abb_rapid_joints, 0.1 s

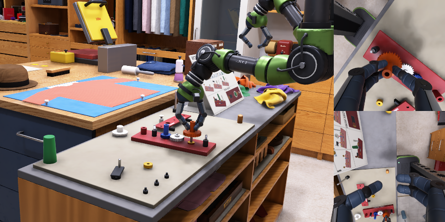R joints 25 -11 143 16 -98 160, 364 -322 324, -5 0 -100, -100 -4 5, 25, tips 0 -22 129, 12 21 131, -12 21 131. L joints -16 -12 103 -29 -72 -123, 408 168 93, -9 -4 -100, 80 59 -10, 6, tips 0 12 145, 12 -12 146, -12 -11 146. Torso joints 823. Base. Camera -113 1282 480, 47 -84 -27, -87 -50 5
T_ROB_R: MoveAbsJ [24.8,-10.8,142.8,15.9,-97.9,160.3], vmax, fine, tool0;
T_ROB_R: g_MoveTo 25.1;
T_ROB_R: Set_thumb [0.0,-21.6,129.4];
T_ROB_R: Set_index [11.5,20.6,130.8];
T_ROB_R: Set_middle [-11.5,20.7,130.9];
T_ROB_L: MoveAbsJ [-16.3,-11.9,103.5,-28.9,-72.0,-123.3], vmax, fine, tool0;
T_ROB_L: g_MoveTo 6.3;
T_ROB_L: Set_thumb [0.0,12.1,145.1];
T_ROB_L: Set_index [11.5,-12.2,146.4];
T_ROB_L: Set_middle [-11.5,-10.5,146.3];
Set_torso [823.1];
Set_base [0.0,0.0,0.0];

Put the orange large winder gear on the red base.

T_ROB_R: g_MoveTo 25.2;
T_ROB_R: Set_thumb [0.0,-21.1,129.5];
T_ROB_R: Set_index [11.5,20.7,130.8];
T_ROB_R: Set_middle [-11.5,20.1,130.8];
T_ROB_L: MoveAbsJ [-16.3,-11.6,102.2,-29.0,-71.4,-123.0], vmax, fine, tool0;
T_ROB_L: g_MoveTo 0.0;
T_ROB_L: Set_thumb [0.0,3.8,141.9];
T_ROB_L: Set_index [11.5,-4.1,143.5];
T_ROB_L: Set_middle [-11.5,-4.4,144.2];
